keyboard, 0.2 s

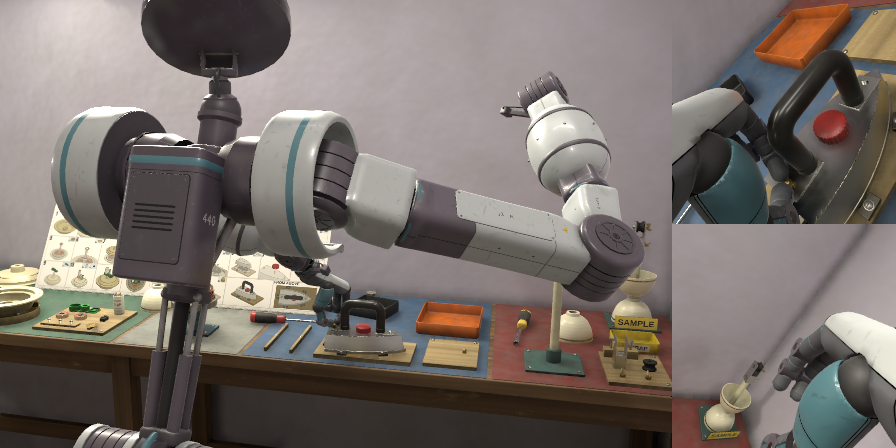R 561 192 1661, 28 93 25, 67 -38 64, 46, tips 22 25 153, 34 91 155, 9 91 154. L -7 614 1730, -1 100 0, -66 -1 -75, 0, tips 25 -44 134, 28 -68 136, 9 -55 79. Base. Camera 677, 0 20 98, 100 0 0

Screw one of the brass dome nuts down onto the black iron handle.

R> x1 L> a1 s1 q18 thumb 0 2 0 index 0 -3 0
